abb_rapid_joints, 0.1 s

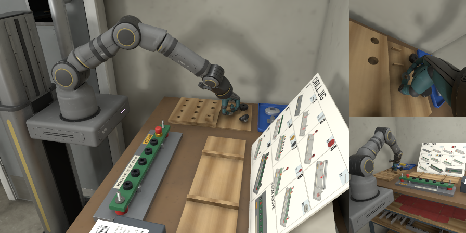R joints -6 51 10 75 33 28 -64, 606 189 14, 0 0 -100, 67 74 0, 9, tips 14 23 91, 15 53 92, 6 37 58. Torso joints 519. Base. Camera 666 -793 534, -25 84 -48, 96 26 -4
MoveAbsJ [-5.5,51.5,9.5,75.1,33.0,27.8,-64.3], vmax, fine, tool0;
g_MoveTo 9.1;
Set_thumb [14.5,23.3,90.5];
Set_index [14.9,53.4,91.7];
Set_middle [5.6,36.5,57.6];
Set_torso [518.9];
Set_base [0.0,0.0,0.0];

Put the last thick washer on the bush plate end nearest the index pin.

MoveAbsJ [-3.6,45.1,10.0,80.7,33.2,29.0,-64.7], vmax, fine, tool0;
g_MoveTo 0.0;
Set_thumb [15.3,26.2,89.4];
Set_index [15.7,48.5,90.3];
Set_middle [5.6,36.5,55.4];
Set_base [-0.1,0.1,0.0];
